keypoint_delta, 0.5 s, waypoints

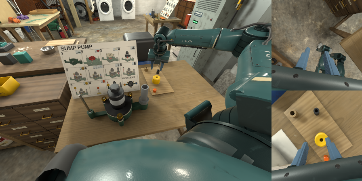R 131 360 535, 6 96 26, 97 0 -24, 46. L -495 221 -15, 0 100 0, 67 0 74, 36. Base. Head -31 47. Camera 486, 0 73 68, 100 0 0

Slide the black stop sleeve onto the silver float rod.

R539554581501488533511488535 L500500500 B500500500
